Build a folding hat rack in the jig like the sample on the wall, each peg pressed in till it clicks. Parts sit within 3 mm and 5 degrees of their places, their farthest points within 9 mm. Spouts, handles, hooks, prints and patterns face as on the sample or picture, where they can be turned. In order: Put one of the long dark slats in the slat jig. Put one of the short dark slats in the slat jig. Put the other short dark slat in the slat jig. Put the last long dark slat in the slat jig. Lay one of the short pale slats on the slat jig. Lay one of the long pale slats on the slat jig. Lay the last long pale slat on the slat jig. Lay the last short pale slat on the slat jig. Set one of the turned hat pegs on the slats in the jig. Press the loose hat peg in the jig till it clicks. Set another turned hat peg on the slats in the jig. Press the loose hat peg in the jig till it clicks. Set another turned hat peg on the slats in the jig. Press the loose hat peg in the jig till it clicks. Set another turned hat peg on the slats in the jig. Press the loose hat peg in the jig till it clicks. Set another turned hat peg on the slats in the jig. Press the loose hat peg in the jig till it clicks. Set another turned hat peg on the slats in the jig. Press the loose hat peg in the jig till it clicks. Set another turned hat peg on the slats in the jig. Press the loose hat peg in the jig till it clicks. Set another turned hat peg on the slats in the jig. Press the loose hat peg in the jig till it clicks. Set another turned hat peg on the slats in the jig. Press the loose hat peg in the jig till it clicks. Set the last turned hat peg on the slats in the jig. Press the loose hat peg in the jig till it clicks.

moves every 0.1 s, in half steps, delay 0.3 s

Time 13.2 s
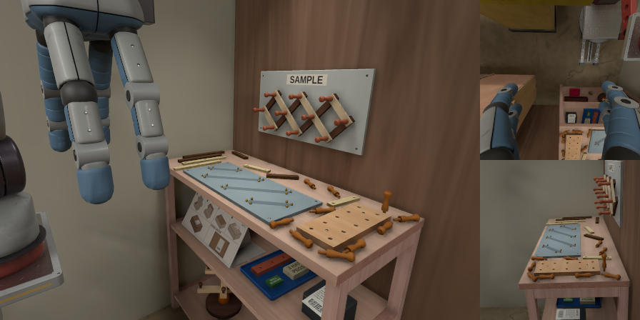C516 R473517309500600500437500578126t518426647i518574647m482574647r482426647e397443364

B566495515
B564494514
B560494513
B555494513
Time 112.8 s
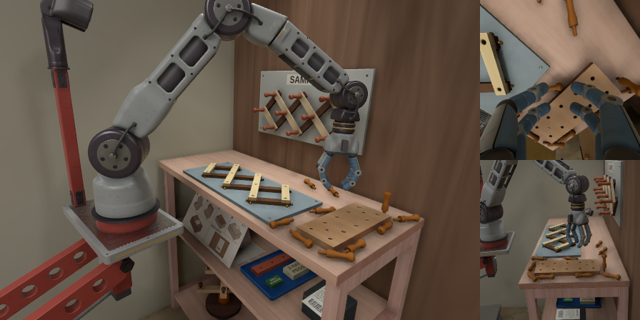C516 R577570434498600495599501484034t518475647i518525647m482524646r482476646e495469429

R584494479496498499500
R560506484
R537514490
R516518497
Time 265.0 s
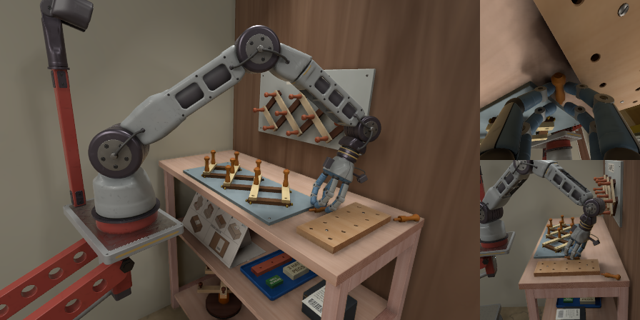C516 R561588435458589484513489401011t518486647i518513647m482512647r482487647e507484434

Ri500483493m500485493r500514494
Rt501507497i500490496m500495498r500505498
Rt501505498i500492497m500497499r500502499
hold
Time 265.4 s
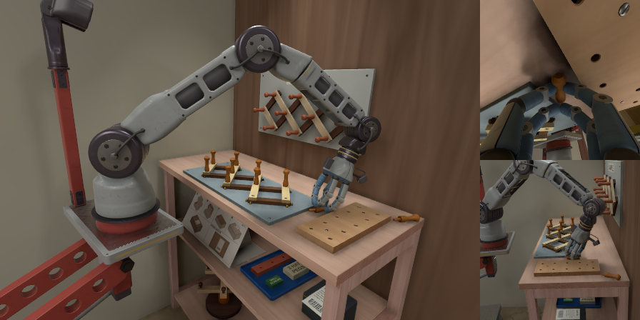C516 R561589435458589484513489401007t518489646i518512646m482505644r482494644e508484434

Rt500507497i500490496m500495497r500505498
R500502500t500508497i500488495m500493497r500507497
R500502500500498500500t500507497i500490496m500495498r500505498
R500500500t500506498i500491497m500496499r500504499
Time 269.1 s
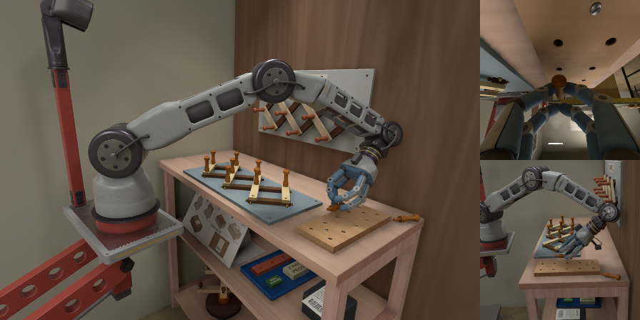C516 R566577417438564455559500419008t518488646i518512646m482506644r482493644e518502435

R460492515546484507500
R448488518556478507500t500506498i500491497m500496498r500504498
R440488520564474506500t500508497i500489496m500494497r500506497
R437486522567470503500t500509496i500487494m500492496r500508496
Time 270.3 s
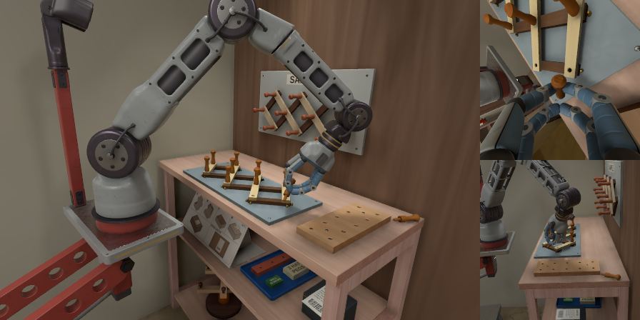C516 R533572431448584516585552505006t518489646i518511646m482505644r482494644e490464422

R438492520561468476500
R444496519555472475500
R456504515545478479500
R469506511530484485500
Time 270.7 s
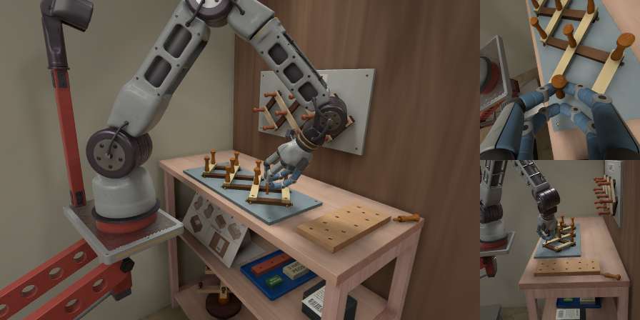C516 R520570437455579542586525545006t518489646i518511646m482505644r482494644e480457417

R481510507519490491500t501511495i500485493m500490495r500510495
R490508504t501506497i500491496m500496498r500504498
Rt500505498i500493497m500498499r500502499
R500502500500500500500
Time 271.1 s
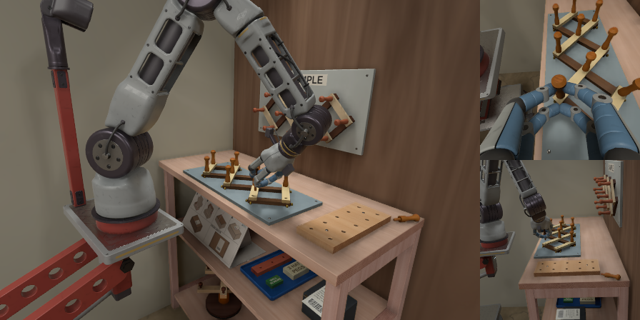C516 R513571440459573555581503558007t518489646i518511646m482505644r482494644e477455415

hold
Ri500492497
hold
hold
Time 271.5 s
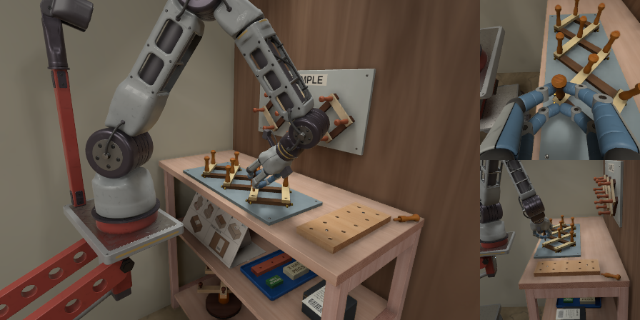C516 R513572440459572556581500559008t518488646i518512646m482506644r482493644e478456414

R500504498503500504500
R502510498505500505500
R504516497505500505500
R502518498505500505500
R502518498
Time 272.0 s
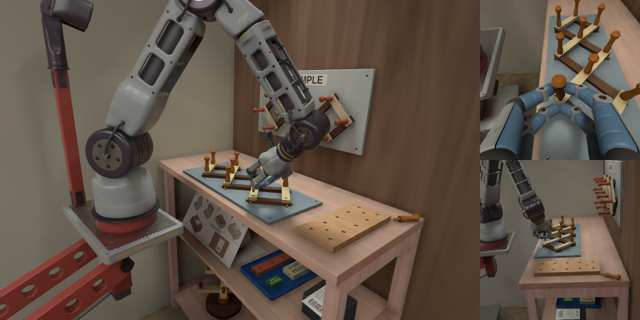C516 R513573440457570558581501559008t518488646i518512646m482506644r482493644e480457413

R500516500
R500514502
R500514502
R500510500
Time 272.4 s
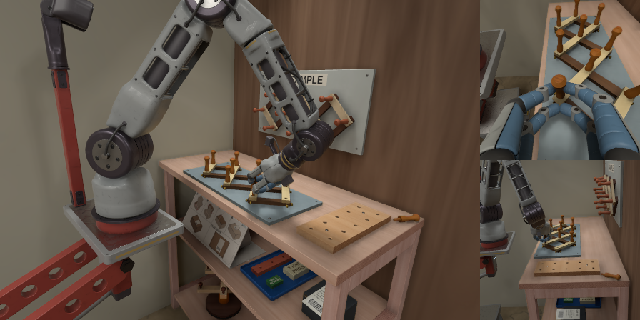C516 R513577440456567559581502559008t518488646i518512646m482506644r482493644e484460412

R500506500
R500504500
Rt500507497i500490496m500495498r500505498
Rt500508497i500488495m500493497r500507497
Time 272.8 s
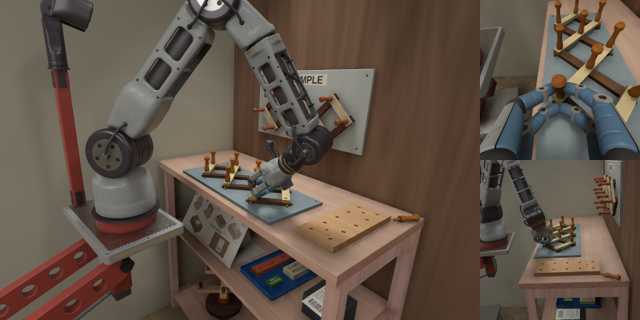C516 R513579440456567559581501559008t518488646i518512646m482506644r482493644e485461412

Rt500510496i500486494m500491496r500509496
Rt500508497i500489496m500493497r500507497
Rt500502499i500496499m500498499r500502499
Rt500499500i500501500m500501500r500499500
Rt500499500m500501500r500499500
Rt500499500i500501500m500501500r500499500
Rt500499500i500501500m500501500r500499500
Rt500497500i500503500m500503500r500497500
Rt500496500i500505500m500504500r500496500
Ri500504500m500506501r500495501
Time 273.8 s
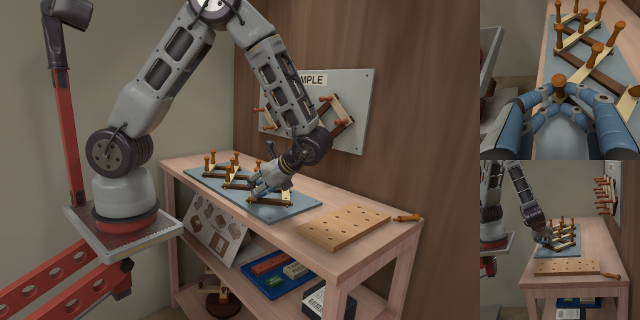C516 R513579440456567559581501559012t518486646i518514646m482507644r482491644e485461412

Rt500498500m500507501r500494501
Rt500499500m500506501r500494501
Rm500505501r500495501
Rm500503501r500497501
Rm500502501
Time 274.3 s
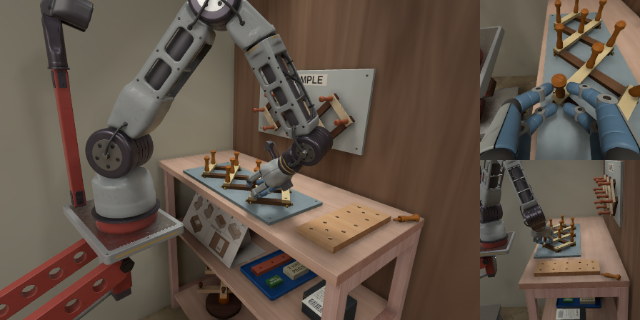C516 R513579440456568559581502559019t518482646i518518646m482514645r482486645e485461412

R500500498r500499501
R507496491493500493500
R514490484486500488500
R515488479483500484500
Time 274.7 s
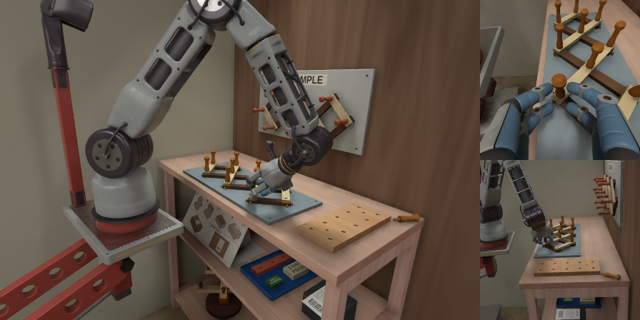C516 R513579440456568559581501559020t518482646i518518646m482518646r482482646e485461412

R515490479486500486500
R510494488491500491500
hold
R500500500
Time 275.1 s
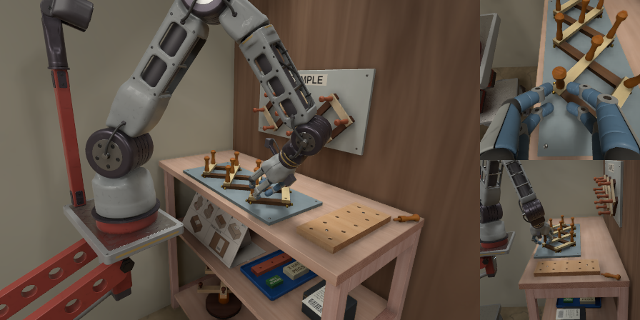C516 R516577436463577551581500559020t518482646i518518646m482518646r482481647e479457413

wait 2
R498490500491500493500t500503500i500498500m500497500r500504500
R498478500481500485500t500505500i500496500m500495500r500505500
R498462500470500476500r500505500
R499456504459500470500t500505500i500496500m500495500r500505500
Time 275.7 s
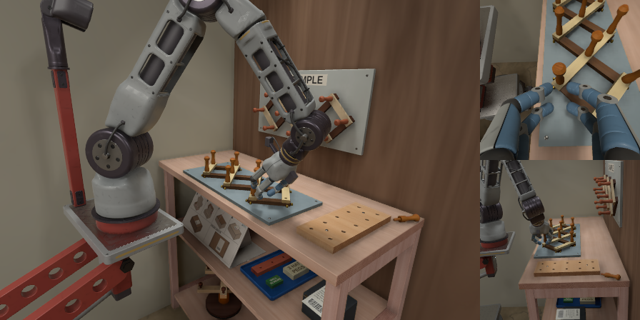C516 R516577435464579549581500559020t518482646i518518646m482518646r482481647e477455414

R488456514454500467500t500504500i500496500m500495500r500505500
R481466523456500466500t500504500i500496500m500495500r500505500
R478476528461500472500t500504500i500496500m500495500r500505500
R482488525470500478500t500504500i500496500m500495500r500506500
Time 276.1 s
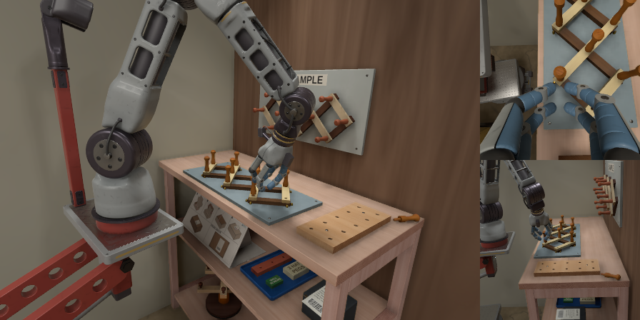C516 R516569435480594527581500559010t518488646i518514646m482512646r482487647e456445422

R488502516484500486500t500504500i500496500m500495500r500505500
R495512507t500503500i500496500
R500518500i500496500
R500518500500500500500t500504498i500494497m500492496r500509496
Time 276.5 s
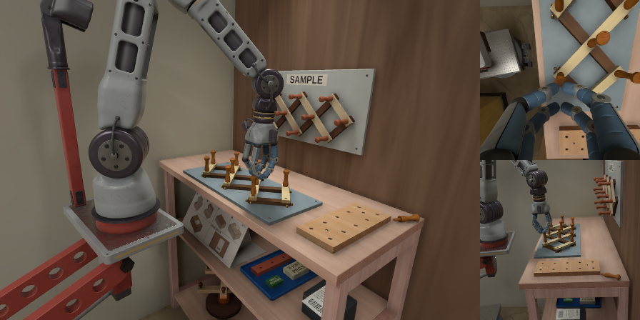C516 R513565440499600501581500559000t518493646i518509646m482507647r482493647e442442426

R500522500t500506497i500491496m500490495r500511495
R500528500r500511495
R498528498
R498532498
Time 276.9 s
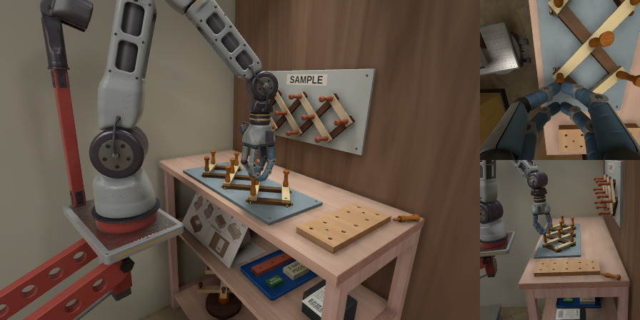C516 R513568440501600500581499559000t518494647i518508647m482506647r482494647e444442426

R498532498
hold
hold
R496510501i500490497
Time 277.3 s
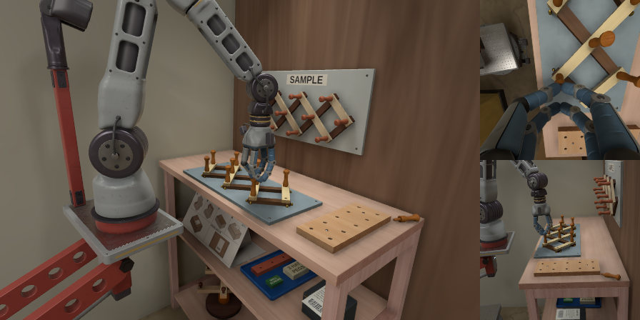C516 R513569440501600501581499559000t518495645i518510646m482506647r482494647e445442426

R496490501t500501500i500494498m500496497r500505497
R500480500496502499500t500493501i500503500m500505499r500495499
R510480498498506498500t500487501i500510501m500512500r500488500
R532484497499516496500t500488501i500510501r500488500
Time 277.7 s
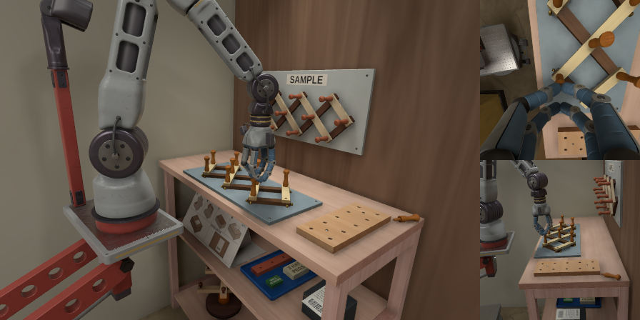C516 R513568440500600501581499559000t518495646i518509646m482506647r482494647e444442426

R555486491501528494500
R581496487504544489500m500504500
R603504486506556485500
R617512483508562485500
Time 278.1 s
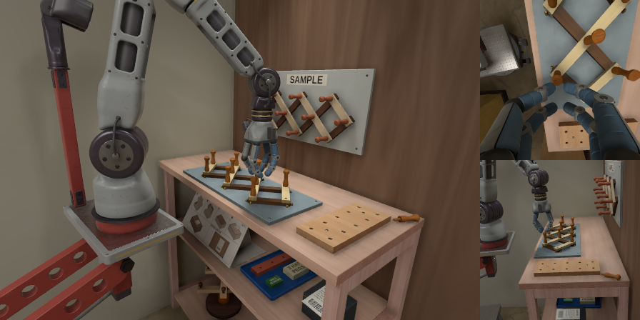C516 R517564440502600500586498552017t518483647i518516647m482516646r482484647e445442426

R623516482510564484500
R625518482512564484500
R625516482514564484500
R625516482518564483500
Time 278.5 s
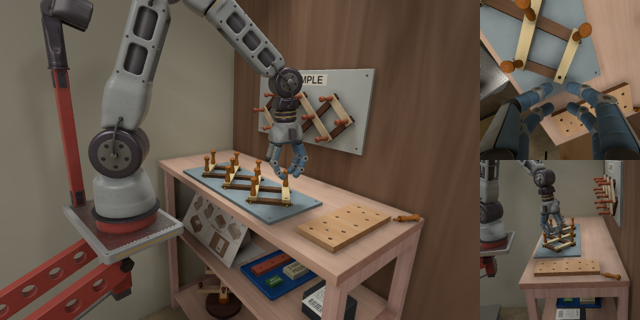C516 R540565436512599501599488512020t518482647i518518647m482518646r482482647e460447426

R625518482520564485500
R625518482520564485500
R625518482522564484500
R623516482524562484500
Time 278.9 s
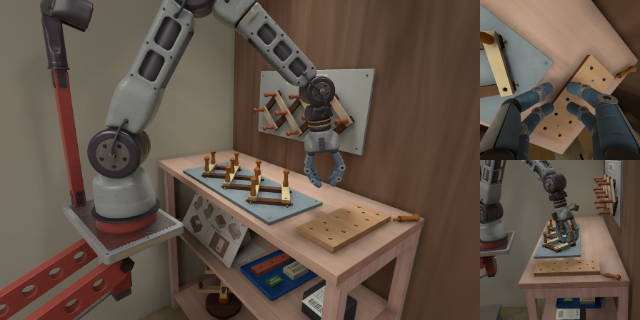C516 R568569432524597504590479463020t518482647i518518647m482519646r482482647e478455425

R625516482526562486500
R623518484528560485500
R621520483528558485500
R605520483526550488500
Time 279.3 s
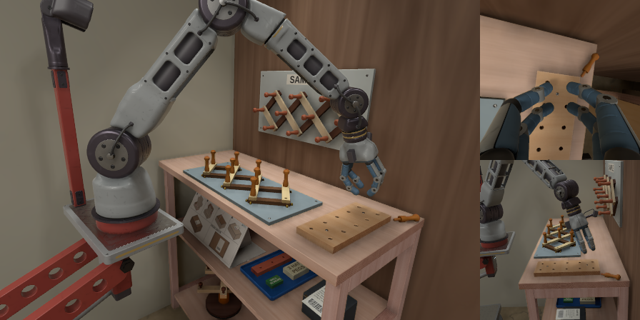C516 R595572427536593505560480423020t518482647i518518647m482519646r482482647e494467423

R583520489523538490500
R554518493515526494500
R530516497507514495500
R514510498504506497500
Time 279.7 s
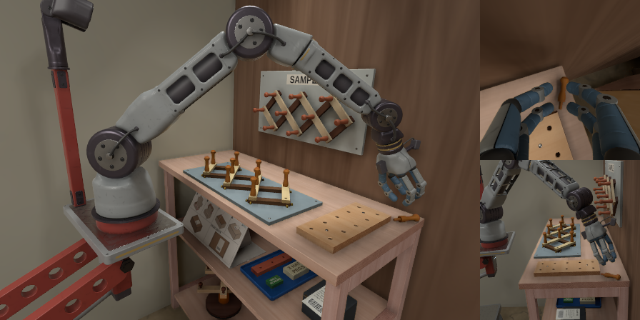C516 R619577423546588506524494403020t518482647i518518647m482519646r482482647e507481421

hold
hold
hold
hold
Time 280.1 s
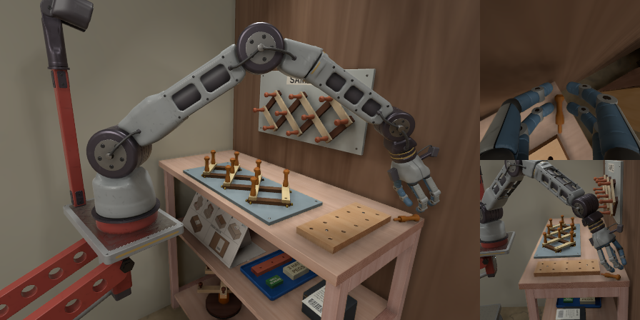C516 R625579422549587507514500401020t518482647i518518647m482519646r482482647e509485420

R500508502
R500518502
R498528502
R498532502
R498530502
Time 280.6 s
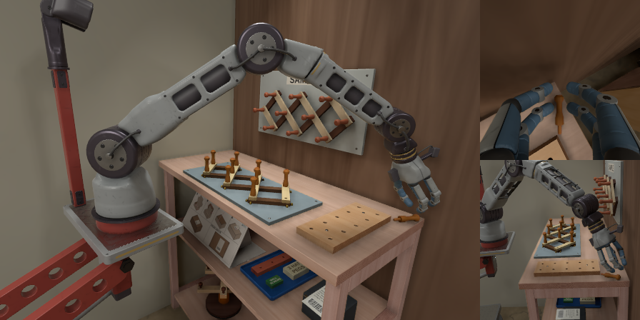C516 R625580423549587507514500401020t518482647i518518647m482519646r482482647e510486420

R500524500
R500516500
R500510500
R500504500
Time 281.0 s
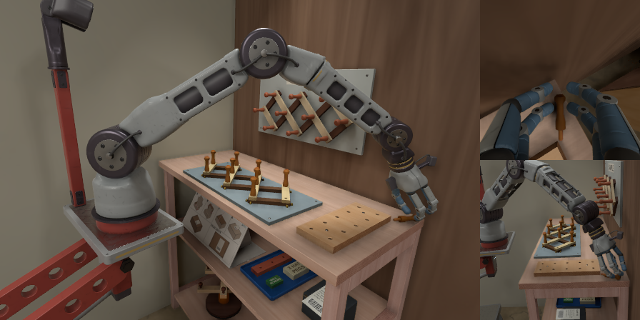C516 R625587423549587507514500401020t518482647i518518647m482519646r482482647e511488421

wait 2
Rt500504500i500496500m500497500r500503500
R500504500t500506500i500495500m500496500r500505500
Ri500495500m500496500
Rt500505500i500495500m500495500r500505500
